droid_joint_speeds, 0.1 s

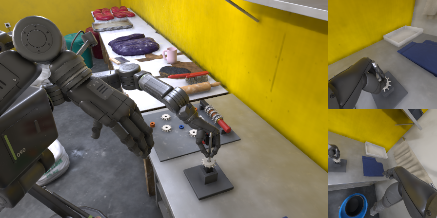R joints 131 24 -80 68 -95 98 -136, 550 -133 424, 0 0 -100, 100 0 0, 96, tips 15 -12 123, 21 106 124, 4 106 125, -13 107 122, -28 104 102. L joints 100 34 -90 72 69 -55 74, 702 158 143, 15 -41 -90, -94 -34 -1, 0, tips 17 -41 121, 17 -55 122, 6 -45 62, -10 -43 56, -22 -42 51. Torso joints 241. Base. Camera 750 -444 731, -27 79 -55, 95 30 -4

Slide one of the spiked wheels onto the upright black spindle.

[0.00, 0.01, 0.00, 0.01, 0.00, 0.00, 0.00, 0.00, 0.000, 0.000, 0.000, 0.000, 0.000, 0.000, 0.000, 0.000, 0.000, 0.000, 0.000, 0.000, 0.000, 0.000, 0.000, -0.10, 0.02, -0.01, 0.04, -0.10, 0.07, 0.07, 0.99, 0.007, -0.036, -0.009, 0.009, 0.028, -0.010, 0.000, 0.000, 0.000, 0.000, 0.000, 0.000, 0.000, 0.000, 0.000, 0.000, 0.000, 0.000, 0.00]
